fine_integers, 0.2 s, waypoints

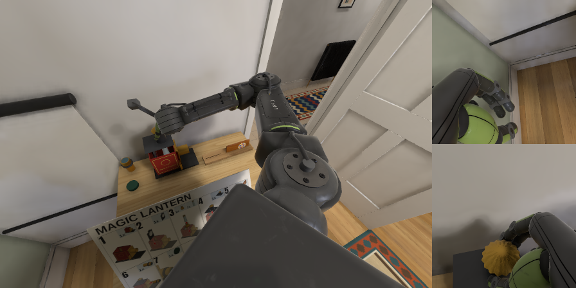R 524 -273 1011, 46 28 -84, 51 -86 0, 35, tips 15 21 124, 24 70 125, 6 71 125, -10 42 56, -22 41 51. L 444 427 985, -17 1 -98, -98 9 17, 13, tips 15 -33 124, 24 -61 125, 6 -60 125, -10 -40 66, -22 -39 60. Base. Head -52 47. Camera 84 -76 1413, 41 -53 -74, -79 -61 0
52411,-27343,101101,-27723,-7663,-8166,3459,1466,2093,12442,2425,6991,12528,570,7113,12480,-994,4196,5610,-2184,4147,5114,44371,42713,98480,20277,-22297,-1877,1255,1516,-3289,12437,2377,-6055,12494,617,-6032,12476,-1002,-4005,6582,-2151,-3854,5976,0,0,0,-9154,8205

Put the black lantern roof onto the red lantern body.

52626,-27350,99195,-27903,-7384,-8101,1989,1866,5394,11327,2105,5048,11946,533,5563,11955,-1023,4181,5636,-2112,4066,5179,44377,42724,98470,20278,-22293,-1897,1288,1521,-3266,12420,2359,-6138,12488,616,-6039,12473,-1009,-4001,6554,-2125,-3854,5975,9,-4,2,-9149,8205
